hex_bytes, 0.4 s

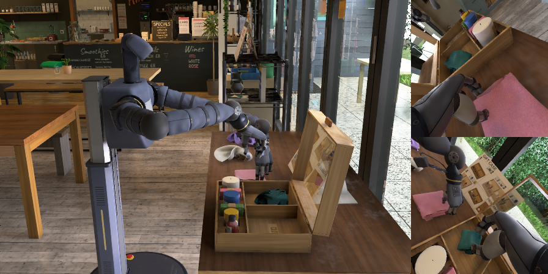R 175 538 1484, 1 100 0, 89 -1 45, 26, tips 15 26 124, 24 68 125, 6 67 125, -10 40 66, -22 40 60. L 225 708 1670, 1 99 13, 5 -13 99, 40, tips 15 -19 124, 24 -74 125, 6 -74 125, -10 -40 66, -21 -39 59. Base. Camera 743, 0 30 95, 100 2 0

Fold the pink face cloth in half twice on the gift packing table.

800800800800800800BA48008008008008008008008008008008008008008008007DE7FA80F87D7FD800940800800800800800800800800800800800800800800800800800800
